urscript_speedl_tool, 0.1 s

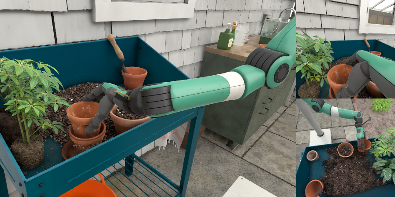R -146 371 618, -63 77 10, -21 -29 93, 100, tips 23 1 155, 32 126 155, 4 115 155. Camera 1300, 4 44 90, 100 -9 0

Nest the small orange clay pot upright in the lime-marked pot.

speedl(in_tool([-0.005, -0.003, 0.009, 0.00, 0.00, 0.00]), a=5)
rq_move(73)
set_thumb([0.000, 0.000, 0.000])
set_index([0.000, 0.000, 0.000])
set_middle([0.000, 0.000, 0.000])
